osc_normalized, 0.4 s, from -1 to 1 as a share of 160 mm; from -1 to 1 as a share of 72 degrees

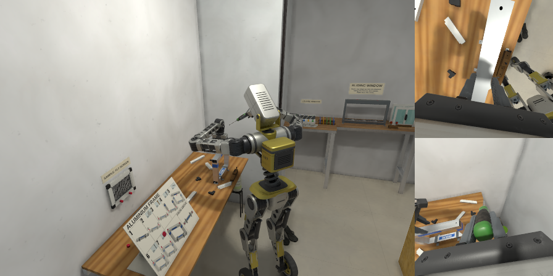R 552 -112 410, 67 47 -57, 64 -75 14, 28. L 438 146 236, 0 -1 -100, -71 -71 1, 35. Base. Camera -1148 864 1061, 86 -33 -39, -38 -92 -6

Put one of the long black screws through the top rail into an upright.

[0.000, 0.000, 0.000, 0.000, 0.000, 0.000, 1.00, -0.051, -0.188, 0.164, 0.000, -0.002, -0.154, 0.56, 0.000, 0.000, 0.000]
